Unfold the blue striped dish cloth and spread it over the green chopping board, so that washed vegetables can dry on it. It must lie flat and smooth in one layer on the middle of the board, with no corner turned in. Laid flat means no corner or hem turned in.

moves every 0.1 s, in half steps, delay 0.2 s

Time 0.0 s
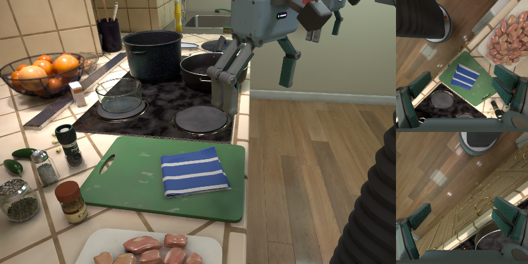C533 R607559488500600500419500442120e640521442 L522543343500600500419500442120e534487285

hold
L498502501500502500500
L492506506503508503500
L482516513506520508500
L468528521508532514500
L456538529511544519500e491568500
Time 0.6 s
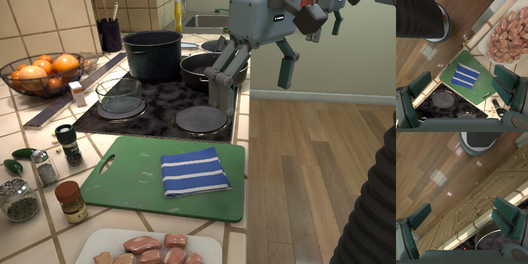C533 R607559488500600500419500442120e640521442 L521544344498600502416499446120e533488285

L447546537514554526500e489598505
L438554548513562534500e494602507
L436560553508568542500
L438556557504572548500
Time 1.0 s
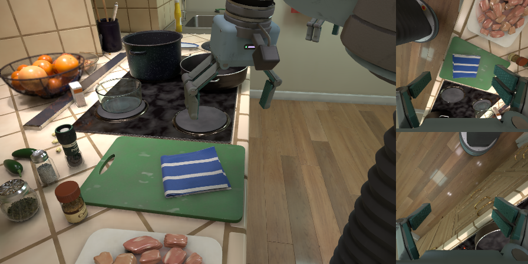C533 R607560488500600500419500442120e640521442 L510554351486598513403489479120e532501285

L442560555498572554500
L448560554489570562500
L458556548479564565500
L468550541472558563500
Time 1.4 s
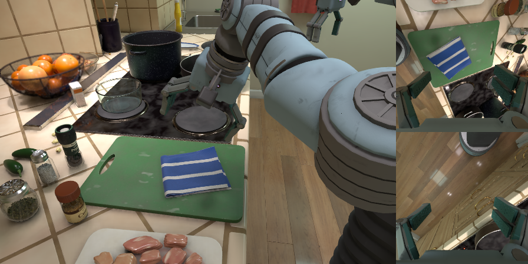C533 R607559488500600500419500442120e640521442 L497567363464589528416456532120e534526290

L481548535463554563500
L493542527455548560500
L503536521449540552500
L512532517446534546500
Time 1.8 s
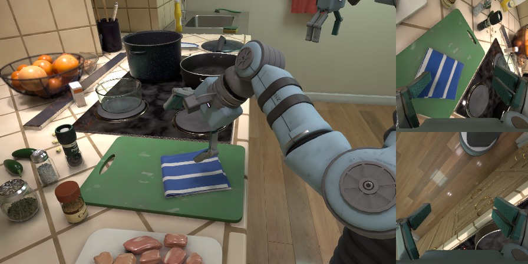C533 R607559488500600500419500442120e640521442 L490578372440574530464441572120e545551300

L518524511449528538500
L521516508454522530500
L520512504458516524500
L517508503468512517500
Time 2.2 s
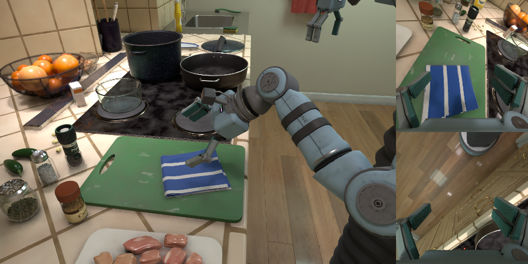C533 R607559488500600500419500442120e640521442 L493585375425562521501470595120e562566311

L512506503478508510500
L507502501489504505500
L502500499
hold
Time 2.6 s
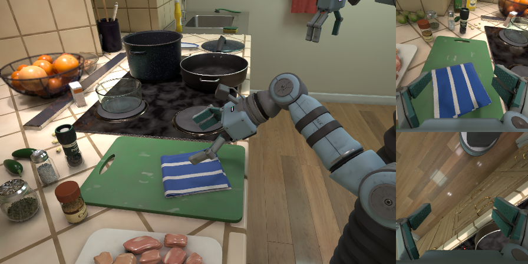C533 R607559488500600500419500442120e640521442 L496586376420558514511492599120e572571318

hold
L496534502502498499476
L494564505504496500460
L495566504504496500500
L496554502504498500500
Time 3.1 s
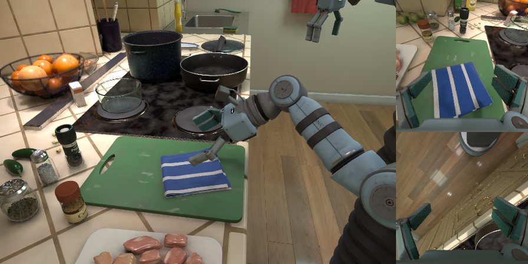C533 R607559488500600500419500442120e640521442 L496589376419558513511492599119e573572319

L500530500
L502512499502500499500
hold
hold
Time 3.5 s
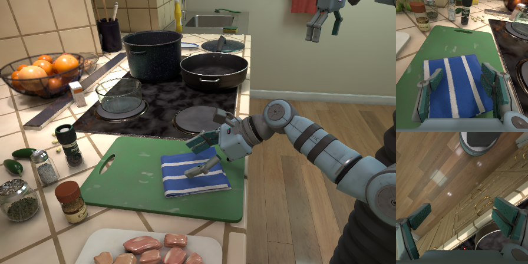C533 R607559488500600500419500442120e640521442 L495600377419557513509489599080e576573320

hold
L499502498499500498500
L499506498
L499510498
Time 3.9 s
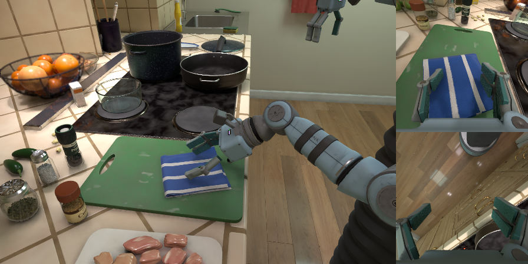C533 R607559488500600500419500442120e640521442 L495601376419557514509489599080e576573320

L500512500
L500510500
L500510500
L502512499
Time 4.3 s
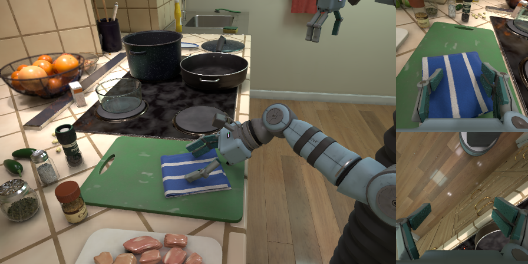C533 R607559488500600500419500442120e640521442 L494603376419558513508489599080e576573320

L500498500
hold
hold
hold
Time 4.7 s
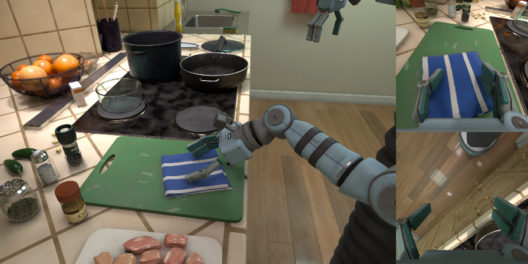C533 R607559488500600500419500442120e640521442 L495603376419557514508489599080e576573320

L502500499
hold
L502502499
L500506500
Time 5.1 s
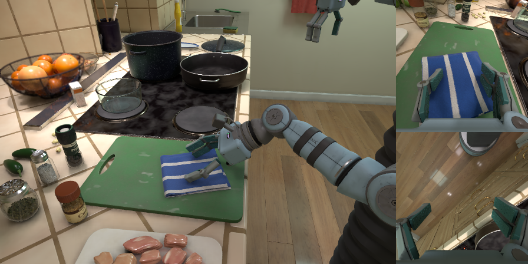C533 R607559488500600500419500442120e640521442 L495603376419558513508489599080e576573320

L499506492500504500500
L501506478499512498500
L502506466497520499500
L501506460497524499500
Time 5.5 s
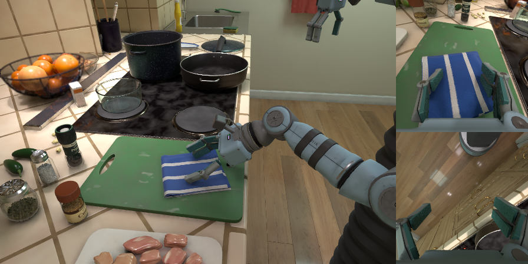C533 R607559488500600500419500442120e640521442 L495603375420557516511488599081e576573318

L501506458497524499500
L501506458497524499500
L501506460497522499500
L501506460497522499500
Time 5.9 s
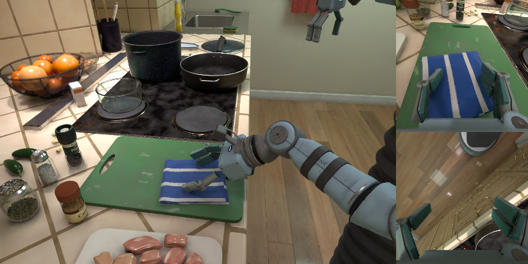C533 R607559488500600500419500442120e640521442 L495603367423557529528489595081e572569302

L501498469497518499500
L501484482497510499500
L516470506501504497490
L548468533506502493481
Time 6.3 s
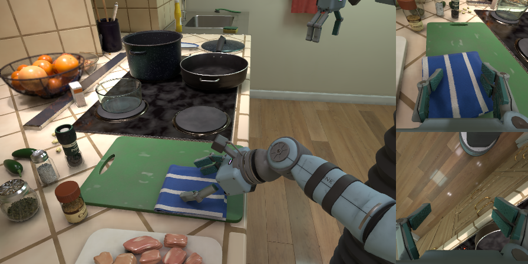C533 R607559488500600500419500442120e640521442 L496603360429558540541489590080e566559287

L573472550509504487465
L583472557510504484500
L570476547509504487500
L532488523
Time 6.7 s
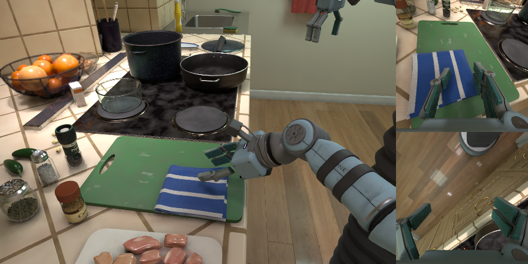C533 R607559488500600500419500442120e640521442 L507596368434561544542482589043e568560286

L507496506
L498500501
L498500501502500499500
L501512502
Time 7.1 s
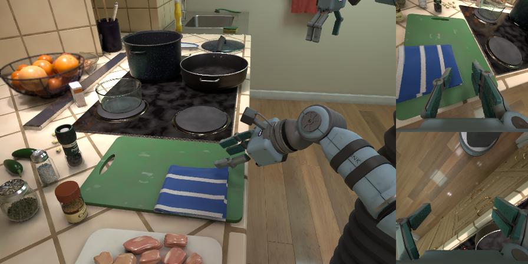C533 R607559488500600500419500442120e640521442 L514594372437562546542477588042e573564290

L499536503502500499500
L499546503
L501536502502502499500
L501522497504500498497
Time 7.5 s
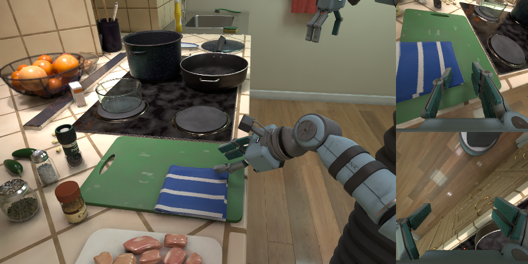C533 R607559488500600500419500442120e640521442 L514599373437562547542476588042e575565291

L497508493506494495500
L493506490507490492489
L493506490511490491500
L494504492513488490491
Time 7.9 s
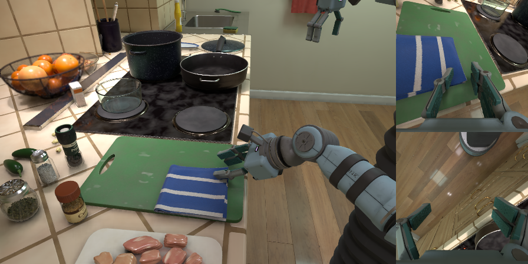C533 R607559488500600500419500442120e640521442 L513602372437561548540472588037e577566291

L493504490510488489500
L494502492511488491490
L494502492513488490500
L494502492511490491493
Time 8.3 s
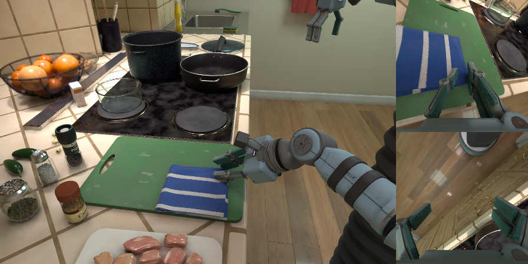C533 R607559488500600500419500442120e640521442 L512603370437561548530462588020e575564289

L497502493509490491500
L498500495506492495497
L497498493
L499496494
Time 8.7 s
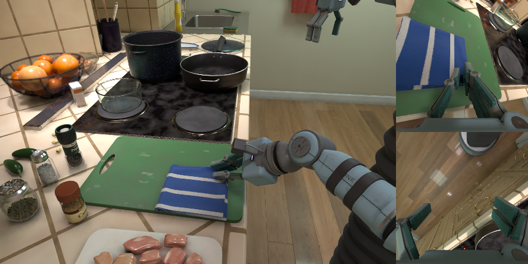C533 R607559488500600500419500442120e640521442 L511603368437561548521453586007e573563287

hold
hold
L500500500500500500495
hold
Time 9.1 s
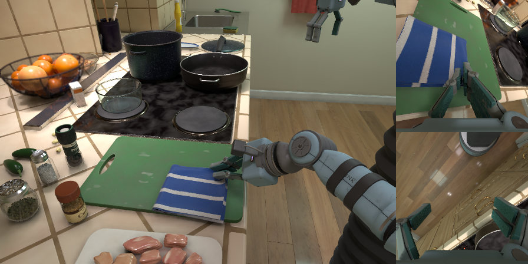C533 R607559488500600500419500442120e640521442 L511603367437561548520453586004e573562286

hold
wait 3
L499494503
L494466507497502503500
L490440511493502508500
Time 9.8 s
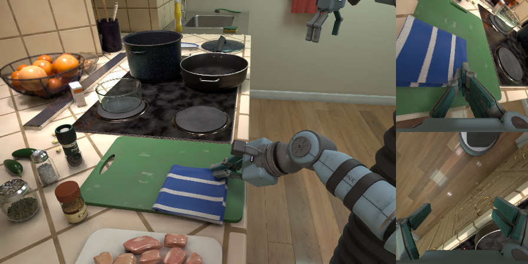C533 R607559488500600500419500442120e640521442 L511603367437561548520453586000e573562286

L493456508494502507500
L497484503
hold
hold
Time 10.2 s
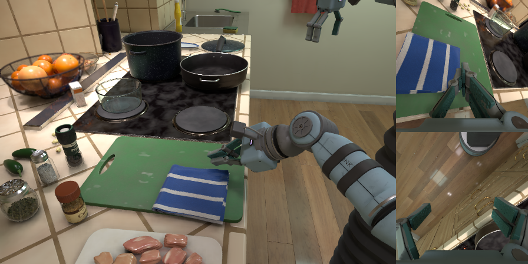C533 R607559488500600500419500442120e640521442 L509594369436561547522457587000e568560286

L510504502488510508521
L519508507477520513540
L519510509476522515540
L519510507480522514500
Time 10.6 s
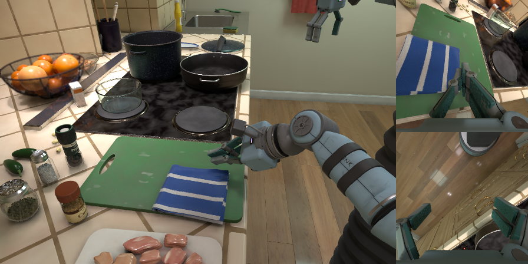C533 R607559488500600500419500442120e640521442 L510594369435561547526460588002e569561287

L512506503488514508500
L504502500496506502500
hold
L499500498500500500500
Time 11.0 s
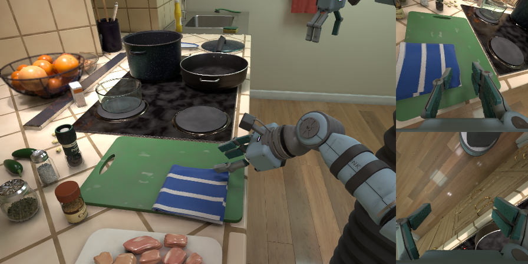C533 R607559488500600500419500442120e640521442 L514596371436561547542476588042e574564288

hold
L500502500500500500505
L497516493496502502500
L492532488495504504510
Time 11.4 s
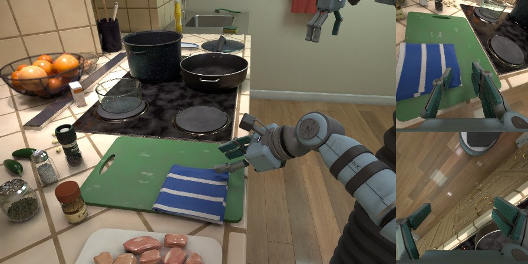C533 R607559488500600500419500442120e640521442 L514596371437562547542477588042e573563288

L495532489497504503500
L499524494498502501496
L498512496501498497500
L497504493505494496492
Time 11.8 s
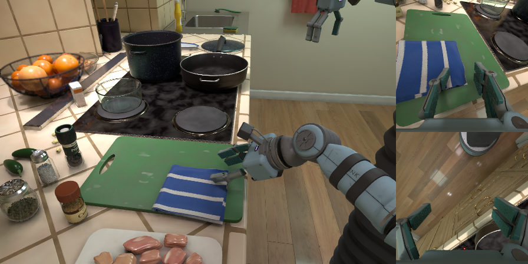C533 R607559488500600500419500442120e640521442 L512601369437561547545480587053e575563287

L494504492506494495500
L494504492506494495493
L494504492507492492500
L494502492509490491490
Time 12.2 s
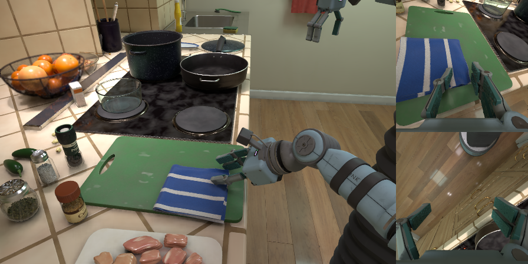C533 R607559488500600500419500442120e640521442 L512602368436561547542477588041e574563287

L493502490511490491490
L494502492511488491490
L494502492511488491495
L494500492513488490495
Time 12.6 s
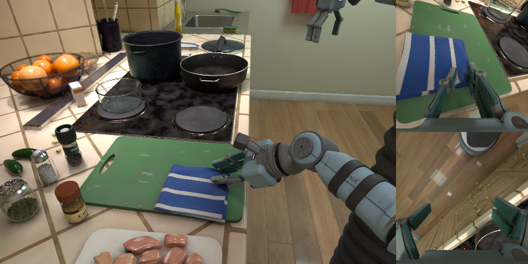C533 R607559488500600500419500442120e640521442 L511603366437561547535469588024e572561285

L496502491513486490500
L494502492511488491500
L498500495506494495500
L499500498
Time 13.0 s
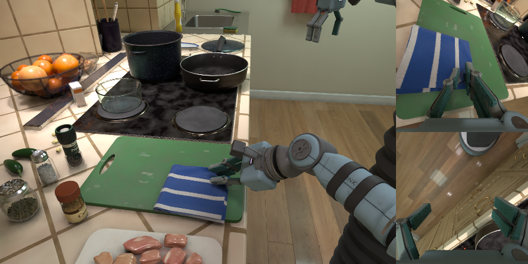C533 R607559488500600500419500442120e640521442 L510603364437561547524458588013e571559283

hold
L500502500500500500497
hold
hold
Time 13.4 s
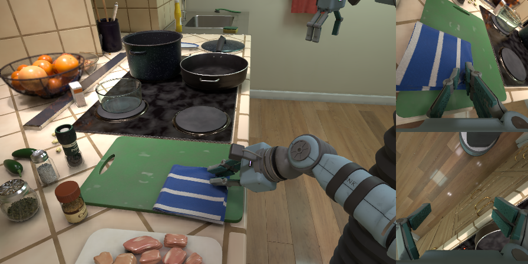C533 R607559488500600500419500442120e640521442 L509603364437561547521455587013e570558282

hold
L500500500
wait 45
L500500500500500500495
L500500500500500500495
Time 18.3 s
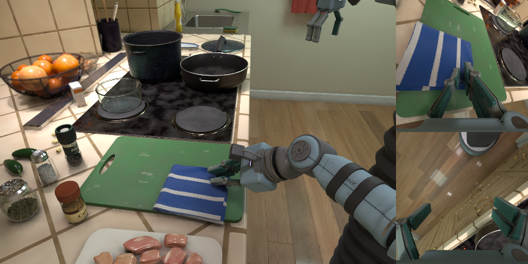C533 R607559488500600500419500442120e640521442 L509603364437561547521455587010e570558282

L500500500500500500495
hold
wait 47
L500492500
L500482500
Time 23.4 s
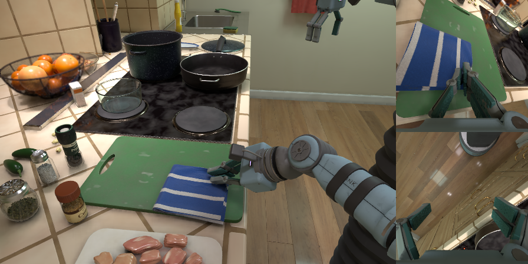C533 R607559488500600500419500442120e640521442 L509603364437561547521455587003e570558282

L499462507497500503500
L497450512494500507500
L498464510
L498486505
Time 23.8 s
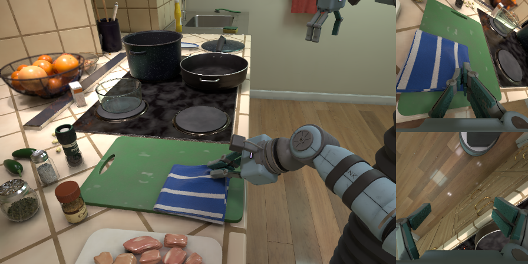C533 R607559488500600500419500442120e640521442 L509597364436561546522457587003e568557282

hold
hold
L490468507497500503500
L477438517493502508500
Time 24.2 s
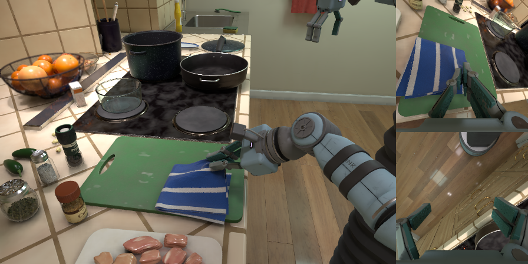C533 R607559488500600500419500442120e640521442 L509594365435561546522458588003e566557283

L462430524491502509500
L453438523493500508500
L444444526493500510500
L435450525493502510500
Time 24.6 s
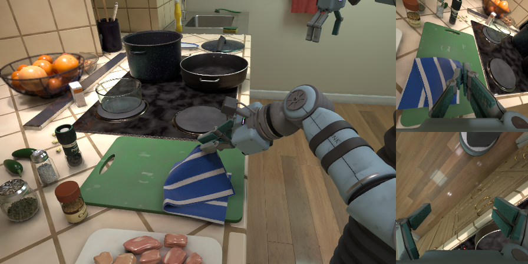C533 R607559488500600500419500442120e640521442 L503582369433560543525464590003e559554286

L428462524492502510500
L421472525492500510500
L420490523493500510500
L420506523493500510500
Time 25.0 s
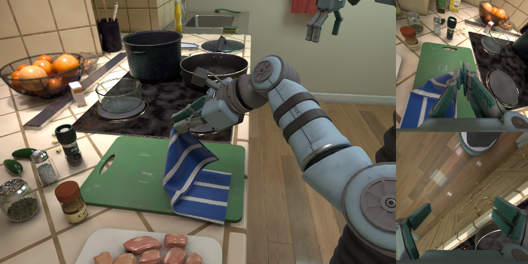C533 R607559488500600500419500442120e640521442 L487572375429558540528471592003e549553295

L422522522492500510500
L426536521492500510500
L433548517492500510500
L445558514491500509500
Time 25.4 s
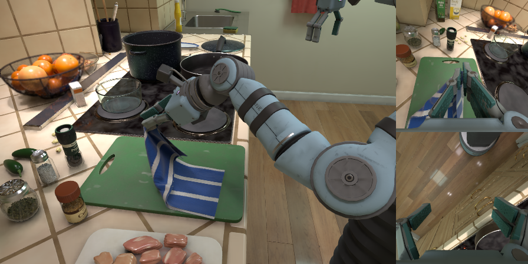C533 R607559488500600500419500442120e640521442 L469575380426557536530479593003e546555309

L453570513491500509500
L463578510491500509500
L477580508491500509500
L490576507491500509512
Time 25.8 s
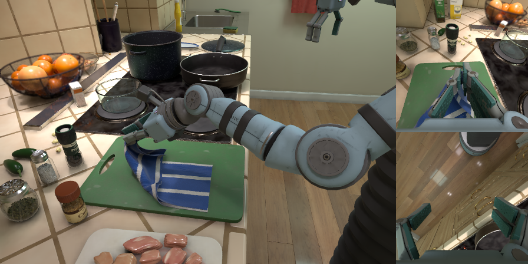C533 R607559488500600500419500442120e640521442 L456589383423555533531487594003e546557323

L500550504
hold
hold
L504500498500500500511
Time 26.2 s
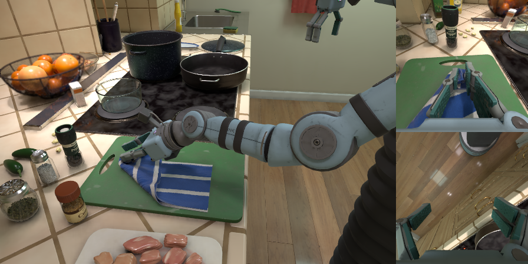C533 R607559488500600500419500442120e640521442 L454601384421553530531492595015e547557333

L505494498
L511484495500500500505
L528460489
L552444485501502497509
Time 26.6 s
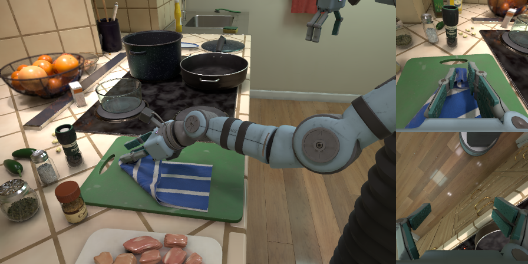C533 R607559488500600500419500442120e640521442 L455600384421553530531493595028e548557332

L575462481502506490500
L590490481502508486511
L593506482504510485500
L585510483504510485500
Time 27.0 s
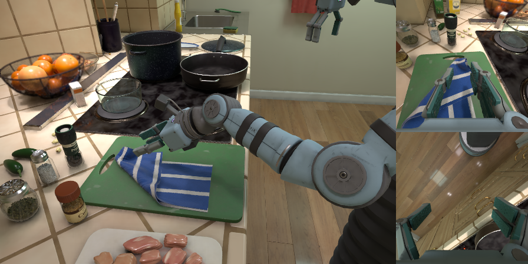C533 R607559488500600500419500442120e640521442 L468592380424556533533490594039e552561319

L554508489504506489500
L516506497
hold
L499500503499500498500
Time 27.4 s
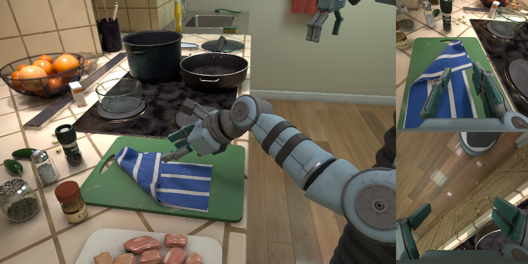C533 R607559488500600500419500442120e640521442 L483593377430561538537485592046e557562306

hold
L502500499
L498502501500500500490
L480508518504502498500
